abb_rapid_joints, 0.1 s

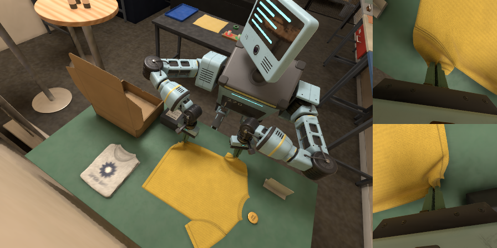R joints -44 129 66 131 79 -74 85, 425 -213 45, 17 -2 -99, -7 -100 0, 4. L joints 119 24 -90 128 79 -98 125, 384 74 71, 19 9 -98, 38 -93 -1, 4. Torso joints 352. Base. Camera 912 -56 900, -56 -19 -81, -45 89 10
T_ROB_R: MoveAbsJ [-43.9,129.0,66.0,131.1,79.1,-73.9,85.3], vmax, fine, tool0;
T_ROB_R: g_MoveTo 3.5;
T_ROB_L: MoveAbsJ [119.3,24.2,-90.2,128.2,78.9,-97.8,125.5], vmax, fine, tool0;
T_ROB_L: g_MoveTo 3.6;
Set_torso [351.9];
Set_base [0.0,0.0,0.0];

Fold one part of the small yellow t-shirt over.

T_ROB_R: MoveAbsJ [-42.8,129.4,66.7,129.0,82.5,-74.3,82.8], vmax, fine, tool0;
T_ROB_R: g_MoveTo 0.0;
T_ROB_L: MoveAbsJ [120.4,25.1,-88.2,125.9,81.2,-97.3,119.3], vmax, fine, tool0;
T_ROB_L: g_MoveTo 0.0;
Set_base [0.1,0.0,0.0];
